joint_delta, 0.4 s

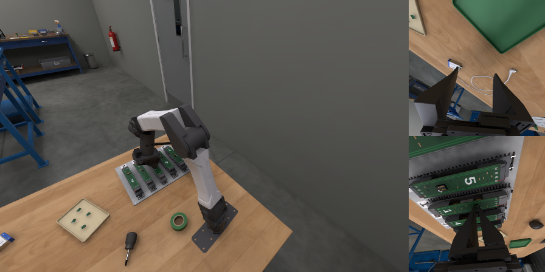R joints 2 19 95 63 75 -80, 419 -288 909, 3 25 -97, -99 13 0, 9. L joints -11 -8 110 56 80 16, 350 315 985, 40 -10 -91, -38 89 -26, 75. Camera -101 -63 1507, 53 -57 -63, -73 -68 0

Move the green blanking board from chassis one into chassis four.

R500467479499499501497
